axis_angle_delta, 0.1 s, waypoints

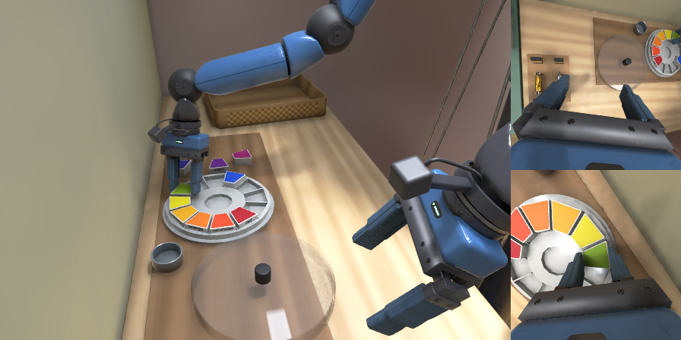R 581 -316 49, 19 20 -96, 72 -70 0, 45. L 494 197 213, 40 -37 -84, -47 -87 16, 94. Base. Camera 726 410 528, -35 -78 -52, -91 42 -3

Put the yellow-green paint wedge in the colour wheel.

right position: 0.0 0.0 -0.4; rotation: -0.63 -0.70 -0.33 0.1; gripper: 4.1
left position: 0.0 0.0 0.0
base: -0.1 0.0 0.0
